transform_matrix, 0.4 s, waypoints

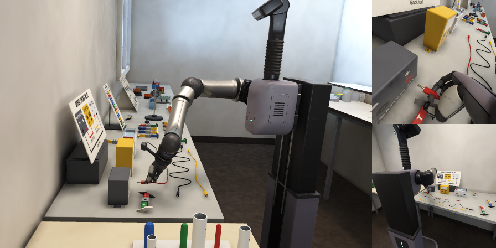R 540 51 40, 46 25 -85, -13 -93 -34, 2, tips 15 27 90, 15 47 91, 5 38 53, -8 30 52. Base. Camera 688 1261 568, -23 -95 -23, -97 22 6
matrix: 0.879 -0.132 0.458 0.540 -0.268 -0.931 0.246 0.051 0.395 -0.339 -0.854 0.040; gripper: 0.002; thumb: 0.015 0.027 0.090; index: 0.015 0.047 0.091; middle: 0.005 0.038 0.053; ring: -0.008 0.030 0.052
base: 0.000 0.000 0.000

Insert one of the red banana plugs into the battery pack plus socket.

matrix: 0.876 -0.142 0.460 0.544 -0.279 -0.929 0.244 0.050 0.393 -0.342 -0.854 0.038; gripper: 0.000; thumb: 0.016 0.035 0.087; index: 0.017 0.040 0.088
